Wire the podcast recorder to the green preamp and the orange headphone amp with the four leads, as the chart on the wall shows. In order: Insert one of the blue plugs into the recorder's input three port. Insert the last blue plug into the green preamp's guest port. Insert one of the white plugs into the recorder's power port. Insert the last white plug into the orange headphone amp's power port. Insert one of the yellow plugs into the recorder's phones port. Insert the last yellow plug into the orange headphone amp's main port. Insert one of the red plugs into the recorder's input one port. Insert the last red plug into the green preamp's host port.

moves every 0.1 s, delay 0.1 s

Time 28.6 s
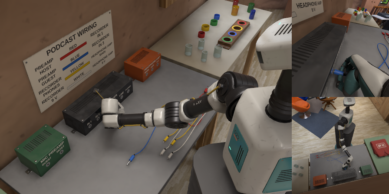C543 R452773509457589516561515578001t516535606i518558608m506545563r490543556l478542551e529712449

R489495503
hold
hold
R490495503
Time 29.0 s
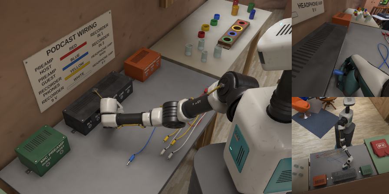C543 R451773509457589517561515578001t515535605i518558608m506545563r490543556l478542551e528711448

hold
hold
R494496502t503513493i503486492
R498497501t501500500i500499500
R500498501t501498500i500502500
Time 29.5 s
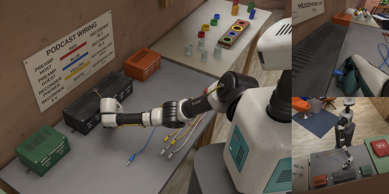C543 R451773509457589517560515578001t514535605i518559608m506545563r490543556l478542551e529711449

R502498500t501495500i500504500
R507490497t501492501i499507499m500499503r500499502l500499501
R513481492t502491502i499507499m500500506r500500504l500498505
R520474485500498500500t502497501i499504500m500500506r500499504l500499504
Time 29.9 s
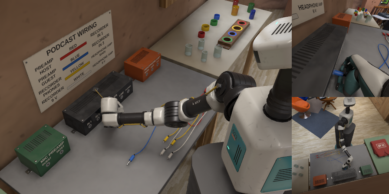C543 R453770508457588517560515578013t515527606i517566608m506544566r490543558l478540552e534713452

R527473479500496500500m500500506r501497504l501498504
R526479476501489500500i500499500m500499505r500497504l501499504
R519490474502481500500m500499504r500500503l501499504
R513499473502474500500m500500503r500501504l500501503
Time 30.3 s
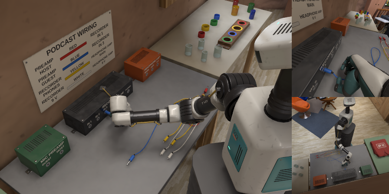C543 R463762498454588510544513589012t517527607i517566608m506543573r490541563l479539558e552716459

R512501472503472500500r500500502l500500502
R512500472503471500500r500500502l500500501
R512499472503472500500r500499501
R512499471502471500500
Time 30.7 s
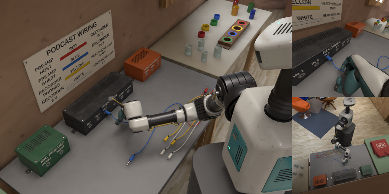C543 R467763487453588496510509599012t517528607i517566608m506544574r490541565l478539559e568714464

R513499471502472500500
R513499471502471500500
R514499471502471500500
R515500471502472500500
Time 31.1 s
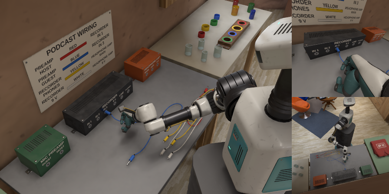C543 R474763473459589479465506593012t517528607i517566608m506544574r490540566l478539559e581708470

R515501471502472500500
R516503471502472501500
R517506471502471501500
R518509473502472500500
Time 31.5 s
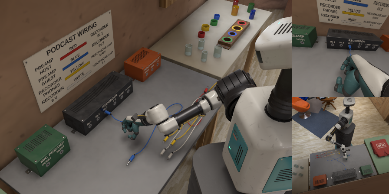C543 R480765463468589469435503576012t517528607i517566608m506544574r490540566l478539559e589701475

R519511475502473500500
R517510479501477501500
R514508484500483501500
R508504490500490501500
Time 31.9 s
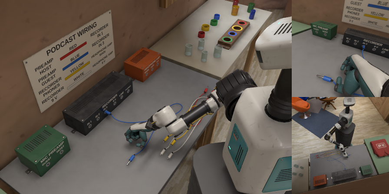C543 R488769454478590462414500551012t517528607i517566608m506544574r490540566l478539559e593698476

hold
hold
hold
hold
hold
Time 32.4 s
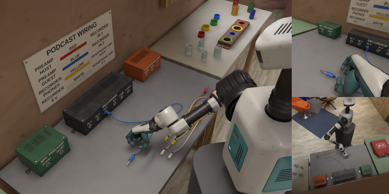C543 R489769453479590461412500547012t517528607i517566608m506544574r490540566l478539559e594697476

R498500499
hold
hold
hold
R495506492
